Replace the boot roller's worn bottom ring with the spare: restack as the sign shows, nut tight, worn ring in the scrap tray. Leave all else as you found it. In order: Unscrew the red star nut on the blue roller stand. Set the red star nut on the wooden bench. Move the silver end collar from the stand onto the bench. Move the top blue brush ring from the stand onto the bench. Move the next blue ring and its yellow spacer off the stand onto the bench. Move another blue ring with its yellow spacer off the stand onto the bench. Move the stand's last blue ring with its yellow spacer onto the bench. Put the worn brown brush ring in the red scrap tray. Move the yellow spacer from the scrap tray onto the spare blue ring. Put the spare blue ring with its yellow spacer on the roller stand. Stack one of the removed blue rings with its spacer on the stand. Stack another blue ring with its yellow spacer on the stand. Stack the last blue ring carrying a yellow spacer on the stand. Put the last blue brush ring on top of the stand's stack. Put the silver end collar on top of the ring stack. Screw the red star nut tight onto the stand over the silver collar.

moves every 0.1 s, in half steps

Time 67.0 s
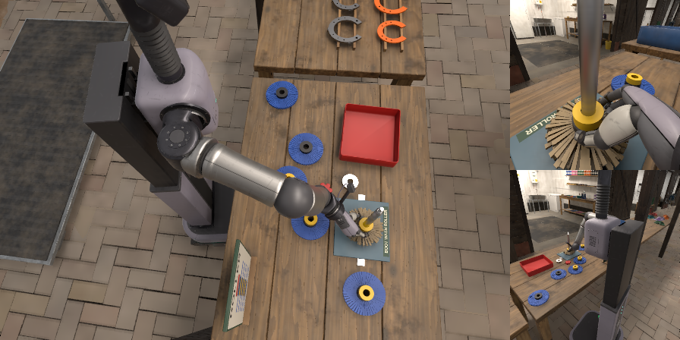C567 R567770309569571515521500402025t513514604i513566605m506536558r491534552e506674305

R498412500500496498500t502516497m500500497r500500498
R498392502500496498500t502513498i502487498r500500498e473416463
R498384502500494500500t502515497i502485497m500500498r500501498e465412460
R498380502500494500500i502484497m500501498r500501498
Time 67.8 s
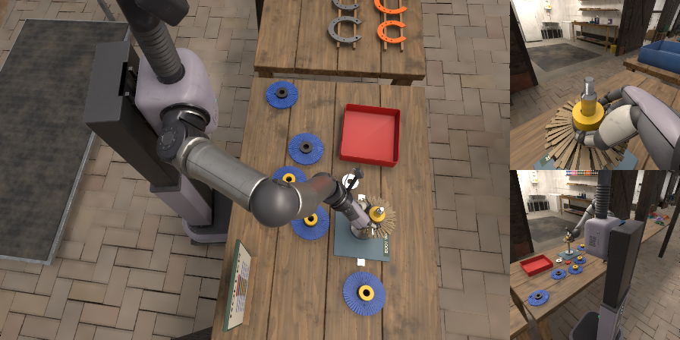C567 R567736309568571519527500404025t513514604i512565605m506537553r491535547e495648295

R498376502500492500500
R498374502500490500500
R499374506500486498500
R502378518500482498500
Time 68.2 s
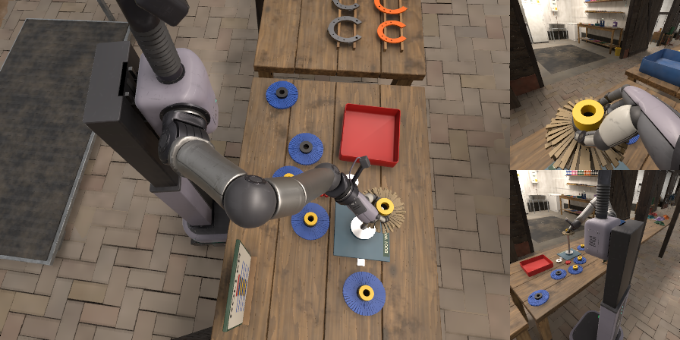C567 R567716309567571523532500405025t513514604i512565605m506537553r491536547e485635292

R507402545500480500500
R515432577498480500500
R521474608498482500500
R525510624500482500500
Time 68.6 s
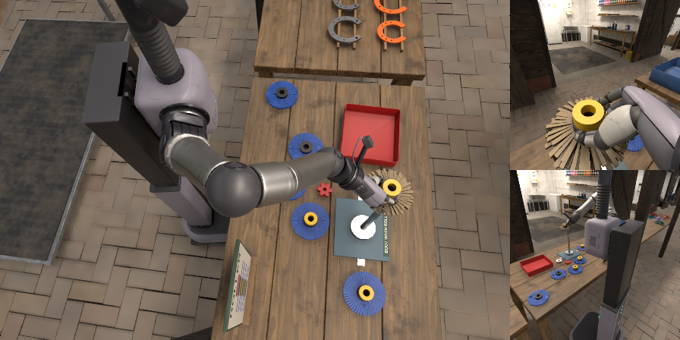C567 R568703319564571530542500409025t513514604i512565605m506537553r491536547e482627296

R525546626500482500500
R525572622500482500500
R522590614500482500500
R521598610502484500500
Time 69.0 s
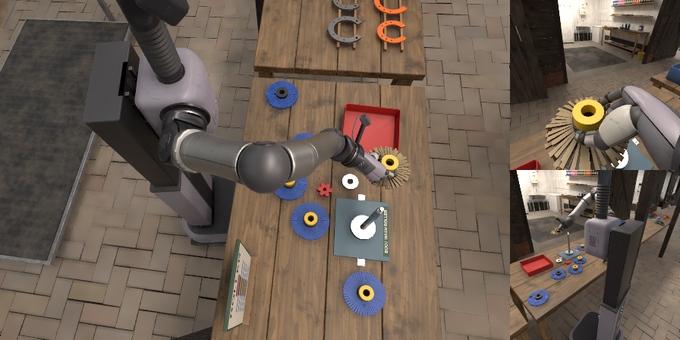C567 R573713339561571535551499414025t513514604i512565605m506537553r491536547e495632307

R519602609502484500500
R519602609502484500500
R519602609500482500500
R519602609500482498500
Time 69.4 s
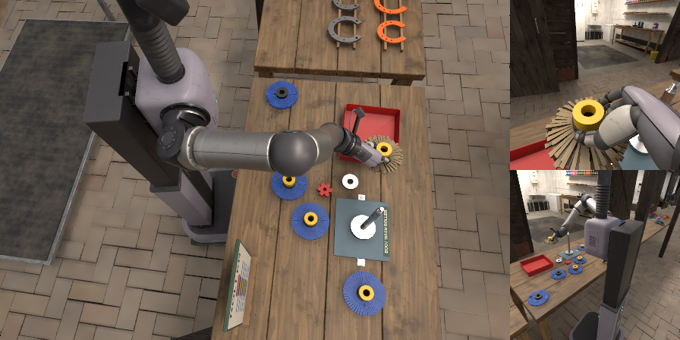C567 R576730357557571541558500419025t513514604i512565605m506537553r491536547e507644319

R519602607500482498500
R519600607500484500500
R519600607500484500500
R519600607500484500500
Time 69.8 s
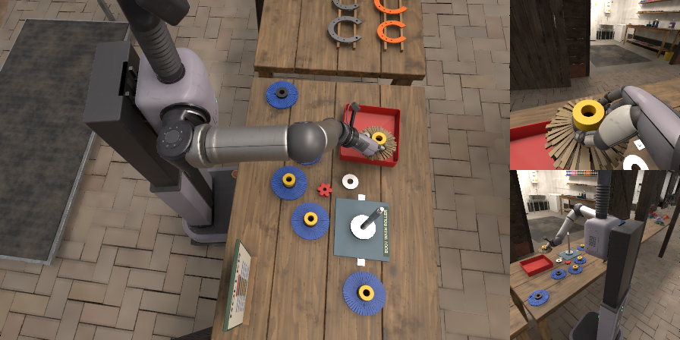C567 R579747374553571546566500425025t513514604i512565605m506537553r491536547e513660332

R519600607500482500500
R518600601500484500500
R514604581500488500500
R509604555500492498500
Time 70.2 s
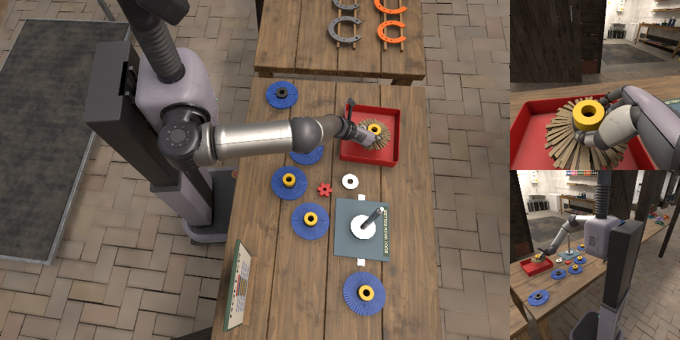C567 R582764390549571551572500431025t513514604i512565605m506537553r491536547e513678346

R504590530500494498500
R499568512
R498540502
R498520498500500500500
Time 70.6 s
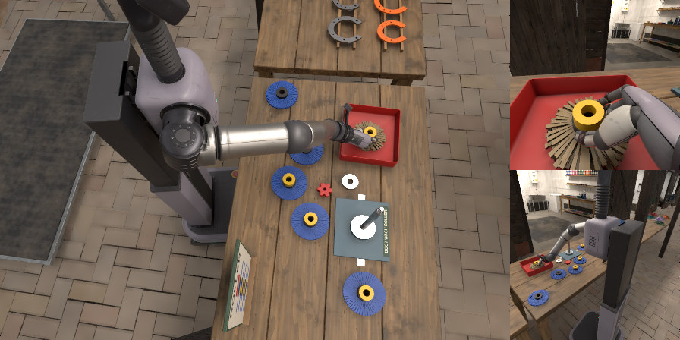C567 R583777394548571552574500432025t513514604i512565605m506537553r491536547e509692352

hold
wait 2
R500498500t501512498i502489498r500501500
Rt500504500i500496500r500501500
R500496502t500499500i500501500r500499500
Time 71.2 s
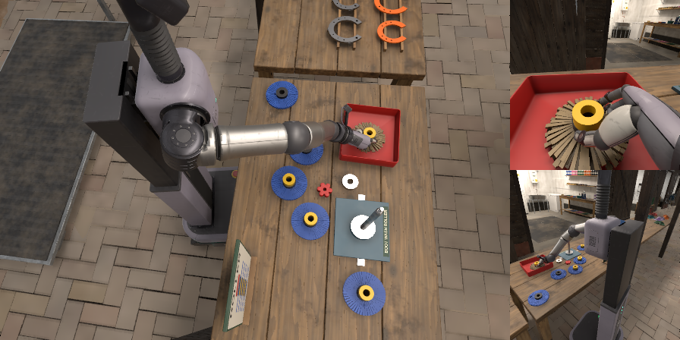C567 R583778394548571552574500432026t513514604i513566605m506537553r491536547e509693352

R500494502t500498500i500502500r500499500
R498484500t500497500i500503500
R498476500t500496500i500504500
R496476498t500494500i500505500m500499504r500499504
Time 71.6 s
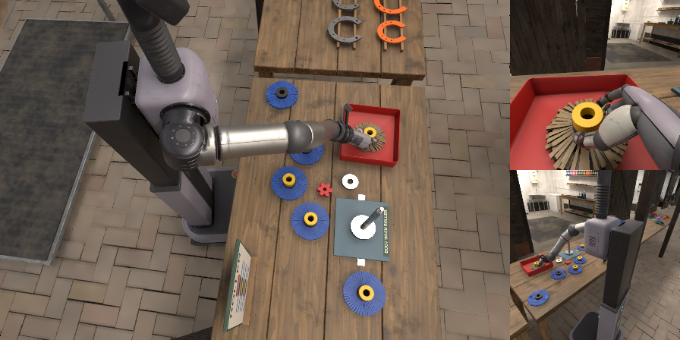C567 R583776394548571552574500432031t513510605i512569605m506537553r491535547e510691351

Rm500499506r500499505
Rm500499506r500500506
Rm500500505r500500505
hold
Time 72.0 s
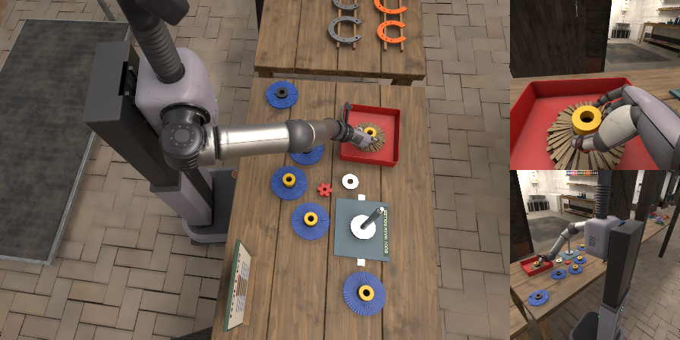C567 R582774394548571552574500432036t513506604i512573605m506536560r491534553e510689351

Rr500499502
hold
Rm500500501
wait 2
Rt499508500i500491500
R500498502t499512500i500488500
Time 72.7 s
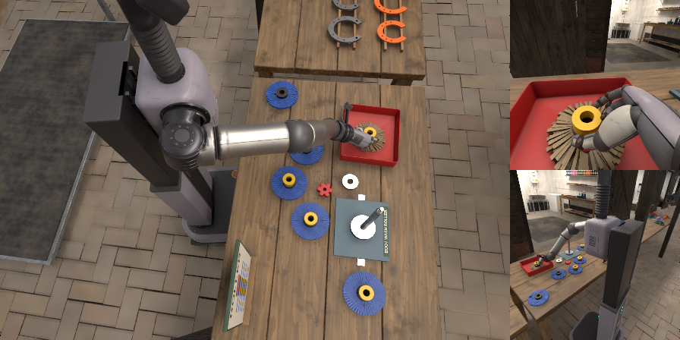C567 R583774394548571552574500432031t513509605i512568605m506536562r491534555e510689351

Rt500511500i500488500
Rt500510500i500495500
Rt501501500
Rt501506499i502490498m500500498r500500498
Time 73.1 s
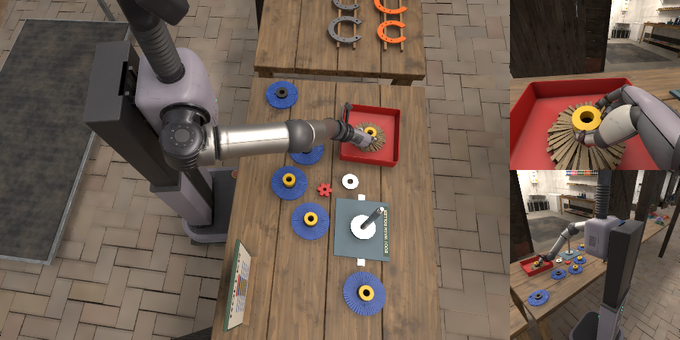C567 R583774394548571552574500432024t513514605i512564606m506536562r491534555e510689351

Rt501512497i502484496m500500497
Rt501514497r500500497
Rt501517497i502484497m500500497
R498494500i502485497m500500497r500500498
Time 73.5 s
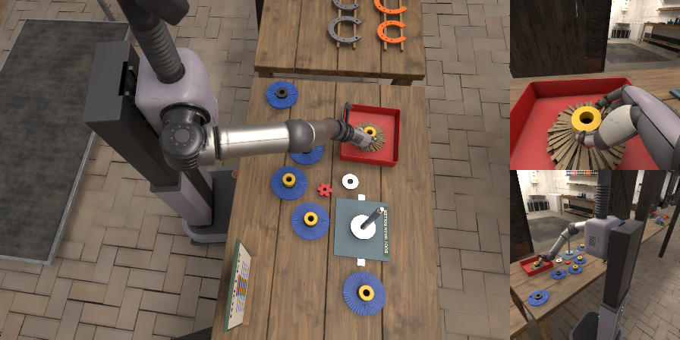C567 R583774394548571552574500432023t513514604i513562605m506536559r491534552e510689351

R498470500r500500498
R496444502m500500497r500500498
R483424508500496500500
R464422518500492500500m500500497r500501498
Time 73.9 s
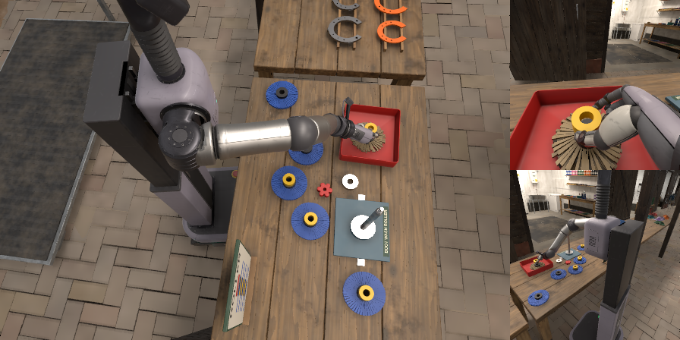C567 R581766395547571553574500433023t513514605i513562605m506536555r491534550e512682349

R433444532500484500500e511436476
R407472545500478500500e505458487
R384496556500472500500m500501499r500501498
R374508561500470500500
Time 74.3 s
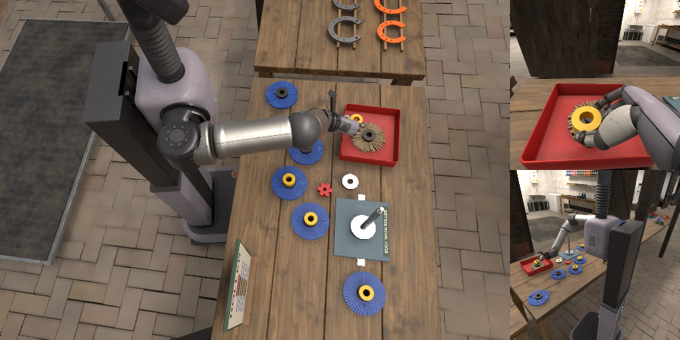C567 R566761402541571558582500443023t513514605i513562605m506537553r491535548e514674347

R371514564500468500500
R369516564500468500500
R369518564500466500500
R369518564502468500500
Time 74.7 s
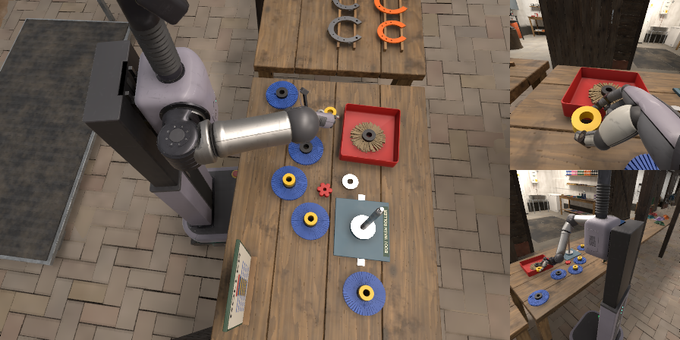C567 R545764412530571564591500458023t513514605i513562605m506537553r491535547e513674350

R369520564502468500500
R371520564500468500500
R373518564500468500500e489542525
R378516561500470500500e489554511
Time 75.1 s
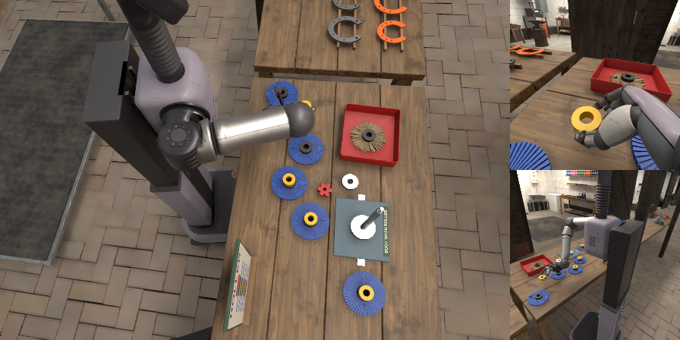C567 R523767422518571568597500475023t513514605i513562605m506537553r491535547e511679356

R397514551500474500500e490558499
R422510538500480500500e490544501
R452506524
hold
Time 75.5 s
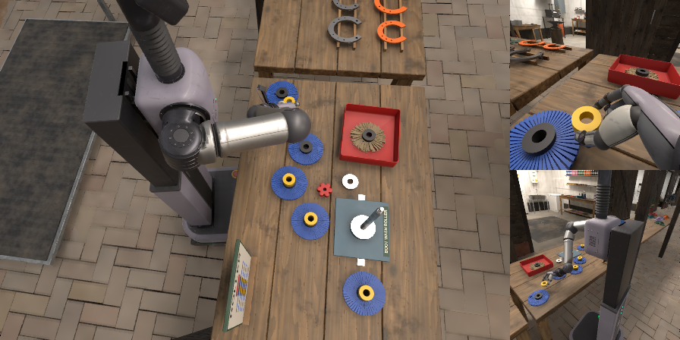C567 R511769428511571570599500485023t513514605i513562605m506537553r491535547e509686357

hold
hold
hold
R493500523e495516505
R485502546e487534510
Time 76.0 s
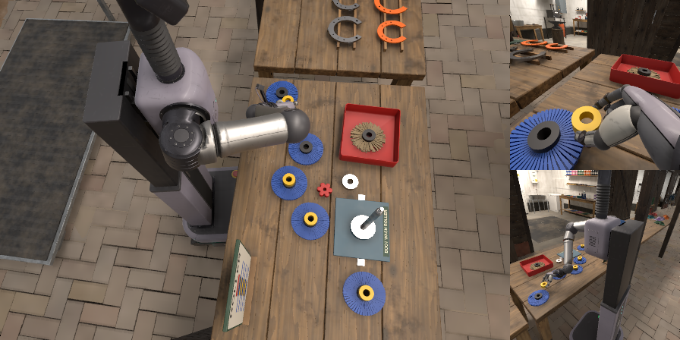C567 R510769430510571570599500486023t513514605i513562605m506537553r491535547e509687357

R478506571e478554515
R476508581e470566518
R477512575e466568518
R481518561e465562514
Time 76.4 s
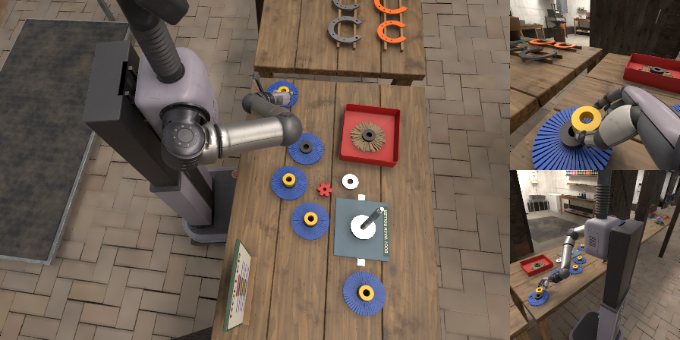C567 R506771442510571570599500486023t513514605i513562605m506537553r491535547e505697360

R488524538e471552508
R494528521e476544501
R497522508
hold
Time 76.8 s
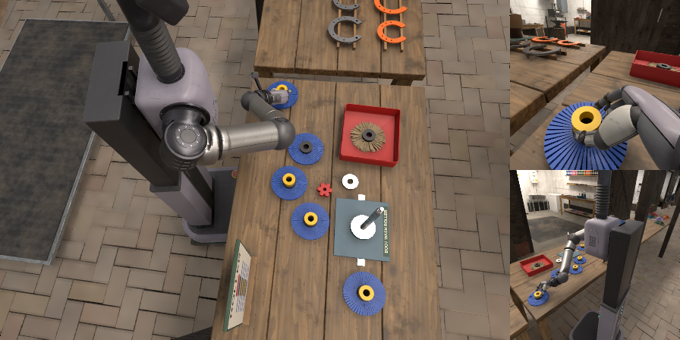C567 R505775446510571570599500486023t513514605i513562605m506537553r491535547e501704361

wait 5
R500502500
hold
hold
R500502500
hold
hold
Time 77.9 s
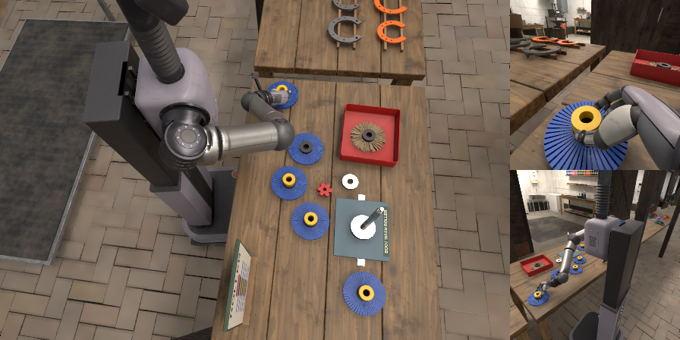C567 R505775446510571570599500486023t513514605i513562605m506537553r491535547e500705361

R500500500t500508499i500492499
Rt499500500i500499500
Rt500498500i500501500
R500498500t500497500i500503500
Rt500497500i500504500
R500500500t500493500i500508500m500500502r500499502
R500508502504500500500t499495500i500508500m500500505r500499504
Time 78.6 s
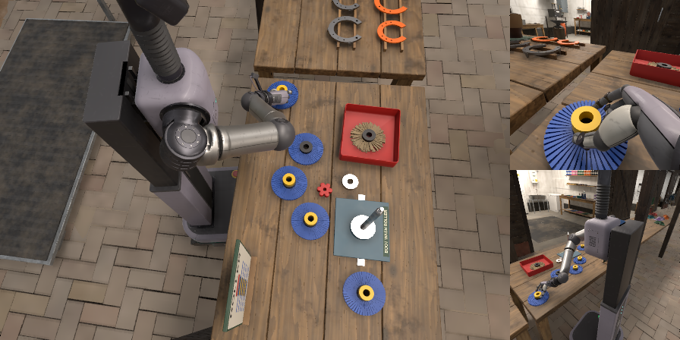C567 R505775446510571570599500486031t513509605i513567605m506537553r491535547e500705361

R498516502508500499500m500499506r500499506
R498520502508500499500m500499506
R498518500508500499500m500500504r500500504
R498512500m500500503
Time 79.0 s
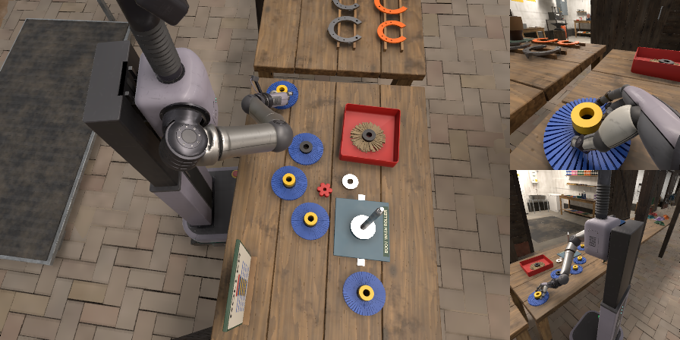C567 R505778446511568573599500486037t513505605i513573605m506536561r491534553e499707361

Rr500500502
hold
hold
Rt500503500i500496500
Rt500511500i500488500
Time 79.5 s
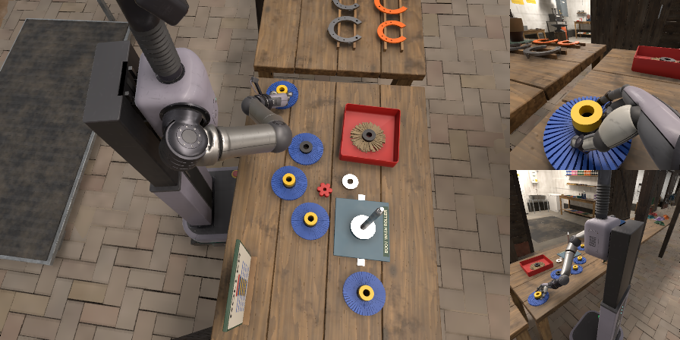C567 R505779446511567574599500486036t513506605i513572605m506536562r491534555e498708361

Ri500488500
Rt499510500i500499500
Rt499502499i500497499
Rt500508499i501490499m500500498r500500498
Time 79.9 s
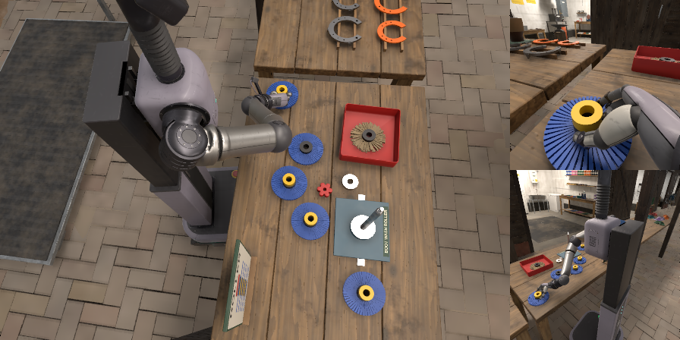C567 R505779446511567573599500486029t513511605i512568605m506536562r491534555e498708361

Rt500512498i502482497m500500497
Rt501514498r500500498
R500496500t501517498i502483497m500500497r500500498
R502474496t500517497m500500497r500500498
R507448487500504500500r500500498
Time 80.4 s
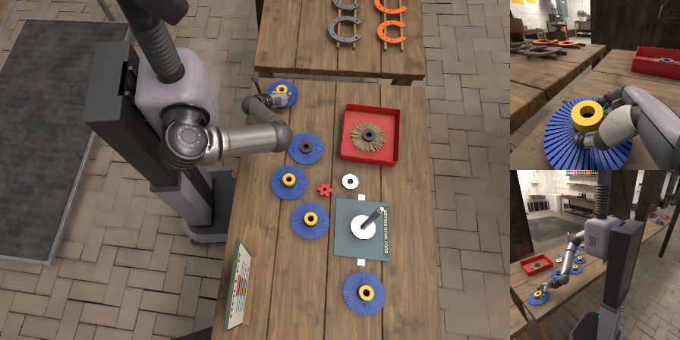C567 R505777446511567573599500486027t513512604i513565605m506536557r491534552e499707360

R517430460500510500500t501517497m500500497r500500498
R528426430500518500500
R537426405502524500500t502516498m500500498r500501498
R543428390502528498500e536460411
